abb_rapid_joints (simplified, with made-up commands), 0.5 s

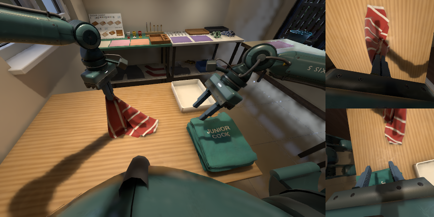R joints 103 74 -99 125 -63 66 -43, 361 -190 1015, 1 53 -85, 100 -2 0, 50. L joints 123 25 -125 91 121 -72 116, 490 127 1020, -1 -1 -100, -90 43 0, 2. Torso joints 387. Base. Head -10 46. Camera 109 -14 1316, 68 -12 -72, -17 -99 0
T_ROB_R: MoveAbsJ [103.1,73.7,-98.7,124.6,-63.4,66.4,-42.7], v10, fine, tool0;
T_ROB_R: g_MoveTo 50.0;
T_ROB_L: MoveAbsJ [122.8,24.9,-125.1,90.6,121.4,-72.3,115.9], v10, fine, tool0;
T_ROB_L: g_MoveTo 2.0;
Set_torso [387.1];
Set_base [0.0,0.0,0.0];
Set_head [-9.9,46.1];

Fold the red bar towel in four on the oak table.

T_ROB_R: MoveAbsJ [102.9,70.3,-99.9,126.5,-68.2,65.6,-37.2], v40, fine, tool0;
T_ROB_L: MoveAbsJ [112.7,29.6,-124.5,84.9,113.8,-69.8,109.8], v200, fine, tool0;
T_ROB_L: g_MoveTo 0.9;
Set_base [0.0,-0.1,0.0];
